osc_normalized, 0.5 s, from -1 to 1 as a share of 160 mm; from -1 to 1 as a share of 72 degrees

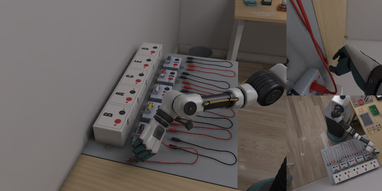R 766 -290 860, 61 -35 -71, 50 87 0, 13, tips 15 27 124, 15 66 125, 7 44 74, -10 40 66, -21 39 59. Base. Camera 984 242 1576, -33 -71 -63, -90 44 -2

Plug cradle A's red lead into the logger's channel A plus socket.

[0.022, -0.010, -0.125, -0.003, -0.001, -0.026, 0.72, 0.000, 0.000, 0.000, 0.000, 0.000, 0.000, 0.000, 0.000, 0.000, 0.000, 0.000, 0.000, 0.000, 0.000, 0.000, 0.000, 0.000, 0.000]
